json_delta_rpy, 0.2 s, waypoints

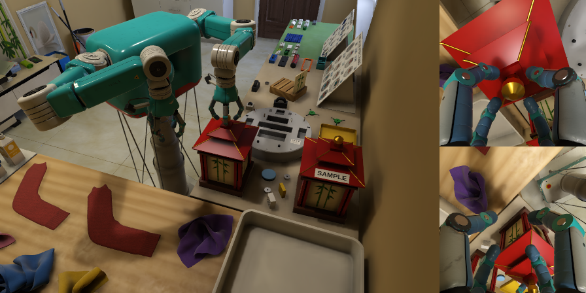R 416 -284 343, 0 0 -100, -31 95 0, 52, tips 0 -33 123, 33 0 123, 0 33 123, -33 0 123. L 467 -70 294, 0 0 -100, -58 82 0, 46, tips 0 30 123, 30 0 123, 0 -30 123, -30 0 123. Base. Camera 966 -698 872, -48 57 -66, 78 63 -2

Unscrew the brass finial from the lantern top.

{"right": {"position": {"x": 0.1, "y": 0.0, "z": -0.1}, "grip": 0.42, "thumb": {"thumb_x": 0.0, "thumb_y": -0.1, "thumb_z": 0.6}, "index": {"index_x": 0.3, "index_y": 0.0, "index_z": 0.1}, "middle": {"middle_x": 0.0, "middle_y": 0.3, "middle_z": 0.1}, "ring": {"ring_x": -0.3, "ring_y": 0.0, "ring_z": 0.1}}, "left": {"position": {"x": 1.0, "y": -0.1, "z": 0.0}, "rotation": {"roll": 0.0, "pitch": 0.1, "yaw": 1.2}, "grip": 0.27, "thumb": {"thumb_x": 0.0, "thumb_y": -9.0, "thumb_z": 0.0}, "index": {"index_x": -8.0, "index_y": 0.0, "index_z": 0.0}, "middle": {"middle_x": 0.0, "middle_y": 8.0, "middle_z": 0.0}, "ring": {"ring_x": 8.0, "ring_y": 0.0, "ring_z": 0.0}}}
